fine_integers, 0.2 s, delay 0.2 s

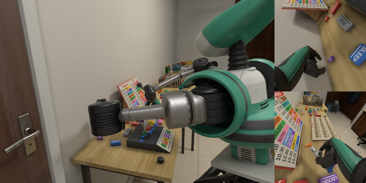R 638 -127 91, 44 3 -90, 6 -100 -1, 10, tips 15 29 124, 16 64 125, 7 44 68, -9 40 60, -21 39 55. L 668 257 68, 33 32 -89, -70 72 0, 17, tips 15 -24 124, 15 -70 125, 6 -43 74, -10 -40 66, -22 -39 59. Base. Camera -171 680 519, 73 -64 -25, -66 -75 -4
63849,-12742,9054,-30392,-813,-7092,963,1465,2919,12403,1575,6384,12488,657,4379,6792,-939,4024,6019,-2085,3943,5475,66843,25693,6819,-10121,24899,2418,1714,1486,-2435,12440,1481,-6957,12549,642,-4340,7414,-965,-4038,6557,-2162,-3919,5904,0,0,0

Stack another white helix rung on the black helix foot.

60796,-9020,13124,-28367,-7800,-6638,0,1658,4111,12100,1711,5366,12176,659,4380,6395,-956,4119,5726,-2087,3992,5259,66845,25700,6811,-10121,24898,2411,1698,1475,-2446,12440,1463,-6931,12546,634,-4356,7440,-972,-4062,6513,-2144,-3913,5903,4,2,-1
